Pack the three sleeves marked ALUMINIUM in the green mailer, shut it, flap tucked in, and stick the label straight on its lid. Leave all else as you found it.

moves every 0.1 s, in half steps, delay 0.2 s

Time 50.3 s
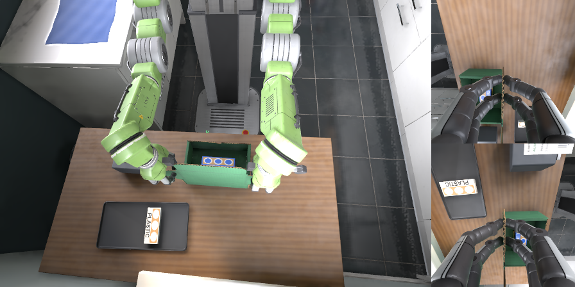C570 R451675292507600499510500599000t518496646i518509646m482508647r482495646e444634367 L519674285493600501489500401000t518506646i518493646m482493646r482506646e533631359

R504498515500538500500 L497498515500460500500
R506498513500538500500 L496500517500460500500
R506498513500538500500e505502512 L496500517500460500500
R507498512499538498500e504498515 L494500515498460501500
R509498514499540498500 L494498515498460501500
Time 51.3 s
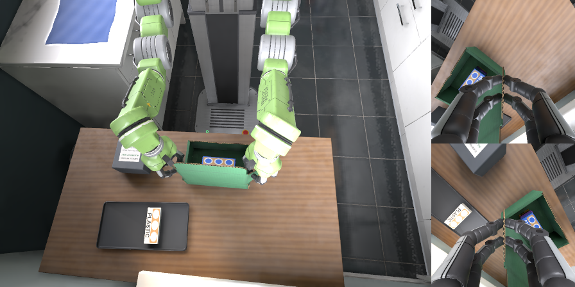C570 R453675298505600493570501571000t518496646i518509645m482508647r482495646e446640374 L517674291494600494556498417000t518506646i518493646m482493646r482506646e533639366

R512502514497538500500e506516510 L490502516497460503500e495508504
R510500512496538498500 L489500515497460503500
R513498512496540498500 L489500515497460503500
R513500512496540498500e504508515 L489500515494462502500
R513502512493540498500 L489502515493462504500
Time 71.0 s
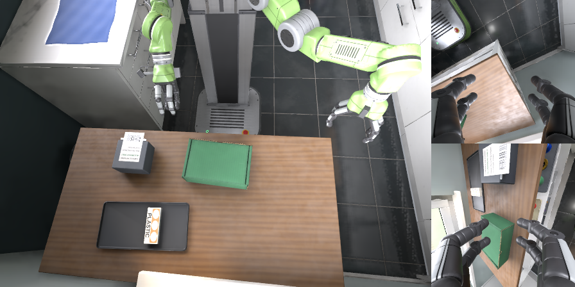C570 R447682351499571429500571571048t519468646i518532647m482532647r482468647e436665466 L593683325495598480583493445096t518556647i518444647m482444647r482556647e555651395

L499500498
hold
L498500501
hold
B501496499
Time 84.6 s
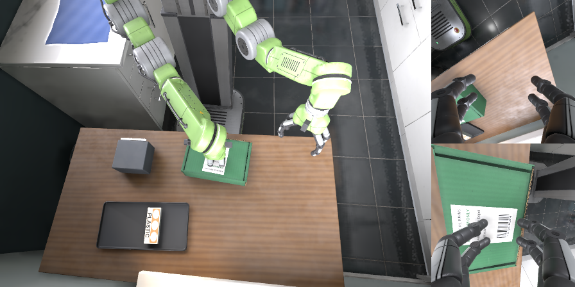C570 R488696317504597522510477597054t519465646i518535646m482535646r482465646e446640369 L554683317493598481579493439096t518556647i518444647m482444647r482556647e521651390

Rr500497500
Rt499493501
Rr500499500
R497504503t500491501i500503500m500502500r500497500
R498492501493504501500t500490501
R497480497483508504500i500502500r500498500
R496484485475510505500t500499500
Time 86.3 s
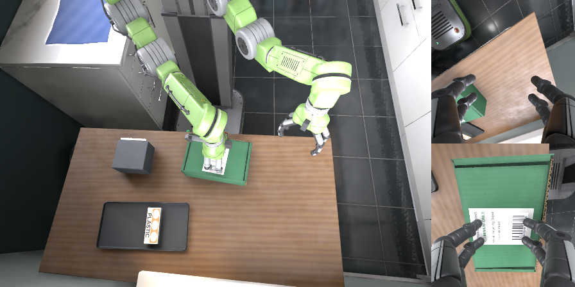C570 R487698311500600497521503598070t518456646i518542646m482542646r482457646e445648376 L554683317494598481579493439096t518556647i518444647m482444647r482556647e521651390

R498492504t500492500i500510500m500511500r500491501
R497468505t500491500i500514500m500515500r500487501
R495440509498500501500i500509500m500509500r500488500
R491426521496500501500i500502500m500502500r500496499
R482422538491500502500r500501499
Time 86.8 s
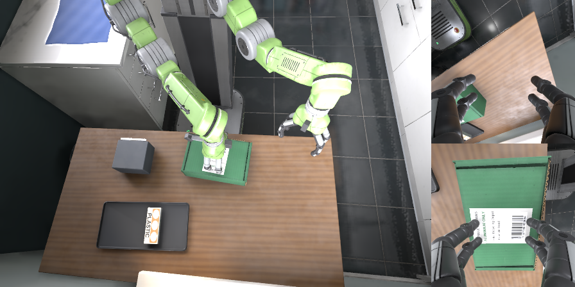C570 R487696311500600497521503598085t518450646i518551646m482551647r482450647e445647376 L554684317493598481579493439096t518556647i518444647m482444647r482556647e521651390

R474422553487500503500r500502500
R471422561485500504500m500499500
R471426561484500506500
R474438553487500506500
R478452542491500505500
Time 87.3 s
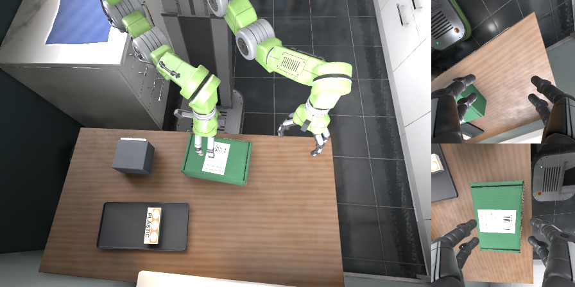C570 R482676320498599487521513597090t518447646i518553646m482554647r482446647e442645386 L554683317493598481579493439096t518556647i518444647m482444647r482556647e521651390

R487472524
R495488509
Re492466512
hold
hold
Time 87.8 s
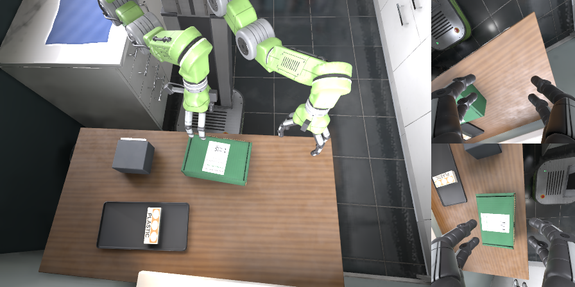C570 R477666329496598479520521596090t518447646i518553646m482553646r482447647e438641395 L554683317493598481579493439096t518556647i518444647m482444647r482556647e521651390

hold
hold
hold
hold
hold
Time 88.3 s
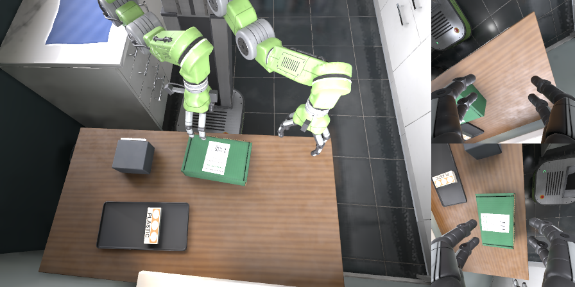C570 R478665329495598480520521596090t518447646i518553646m482553646r482447647e438641395 L554683317493598481579493439096t518556647i518444647m482444647r482556647e521651390

hold
hold
hold
hold
hold
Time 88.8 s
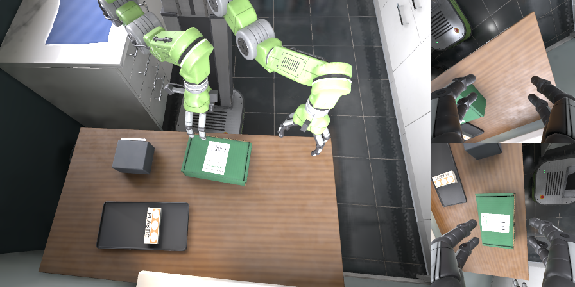C570 R478666329495598480520521596090t518447646i518553646m482553646r482447647e438641395 L554683317493598481579493439096t518556647i518444647m482444647r482556647e521651390

hold
hold
hold
hold
hold
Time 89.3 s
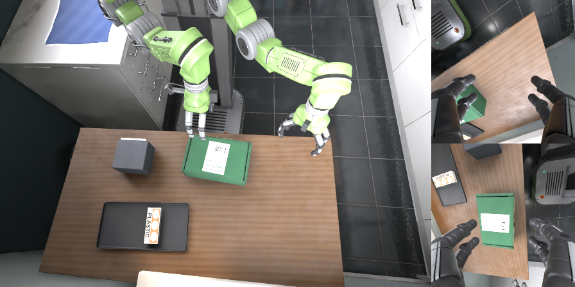C570 R478666329495598480520521596090t518447646i518553646m482553646r482447647e438641395 L554683317493598481579493439096t518556647i518444647m482444647r482556647e521651390

done
